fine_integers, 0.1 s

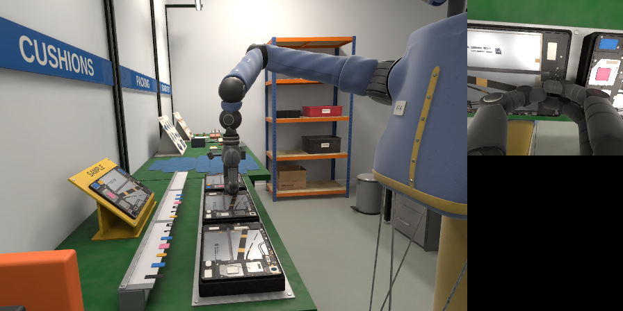R 632 -242 838, 1 0 -100, 0 -100 0, 0, tips 0 -9 157, 15 7 158, -15 6 158. Base. Camera 692 769 1163, -7 -98 -18, -100 7 -3
63154,-24210,83772,31395,54,109,0,0,-900,15676,1517,652,15800,-1517,625,15778,0,0,0

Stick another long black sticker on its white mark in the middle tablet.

63614,-24190,84660,31403,57,77,0,0,-1346,15882,1517,1153,16009,-1517,1126,15986,3,3,4
